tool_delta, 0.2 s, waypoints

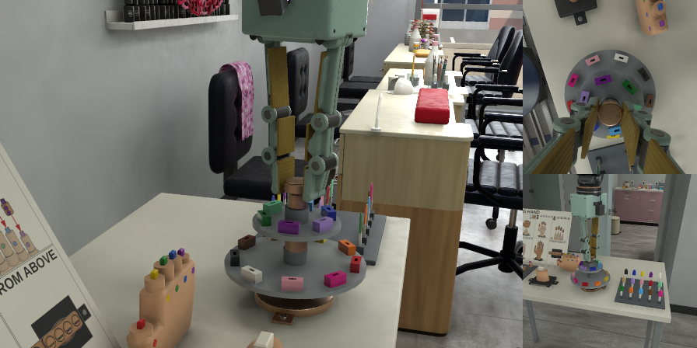R 48 204 700, 0 100 0, -79 0 62, 32. Camera 1215, 0 28 96, 100 -2 0

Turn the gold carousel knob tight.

R500501500500500543491
